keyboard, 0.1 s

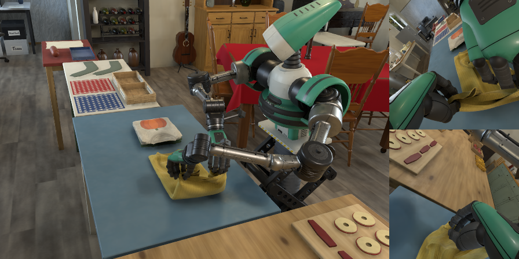R 124 664 999, -1 100 0, 22 0 -98, 0, tips 17 45 122, 22 58 125, 4 56 124, -13 53 122, -28 55 109. L -6 666 947, -4 99 9, 49 10 -87, 2, tips 16 -41 122, 21 -58 125, 4 -58 125, -13 -54 122, -27 -56 110. Base. Camera 1596, 2 46 89, 100 -4 0

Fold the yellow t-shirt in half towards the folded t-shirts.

R> a4 r6 w9 k1 L> a3 r6 w9 x2
